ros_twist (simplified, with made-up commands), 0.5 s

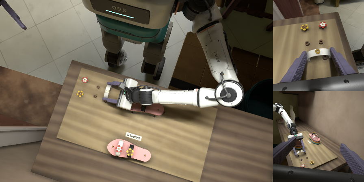R 327 -372 337, 52 84 -17, 84 -54 -10, 128. L 373 -20 48, 2 -72 -69, -100 -3 0, 67. Base. Camera 491 167 1072, -15 -5 -99, -29 96 -1

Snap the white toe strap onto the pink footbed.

right_twist: {linear: {x: 0.000, y: 0.000, z: 0.000}, angular: {x: 0.00, y: 0.00, z: 0.00}}
right_gripper: {position: 0.128}
left_twist: {linear: {x: 0.010, y: 0.082, z: 0.097}, angular: {x: 0.00, y: 0.00, z: -0.01}}
left_gripper: {position: 0.057}
cmd_vel: {linear: {x: 0.000, y: 0.000}, angular: {z: 0.000}}
